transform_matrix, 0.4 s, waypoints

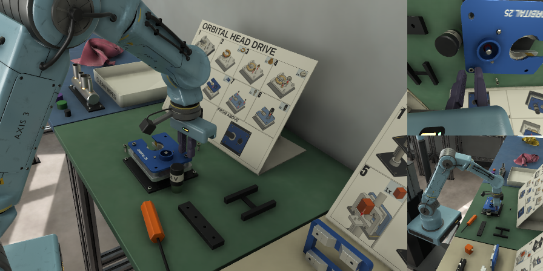R 483 196 77, 1 -1 -100, -41 91 -1, 16. Base. Camera 221 -458 542, 36 77 -52, 92 -40 5
matrix: -0.912 -0.410 0.010 0.483 -0.411 0.912 -0.009 0.196 -0.005 -0.012 -1.000 0.077; gripper: 0.016
base: 0.000 0.000 0.000

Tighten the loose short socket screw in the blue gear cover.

matrix: -0.274 -0.962 0.010 0.479 -0.962 0.274 -0.008 0.191 0.005 -0.012 -1.000 0.077
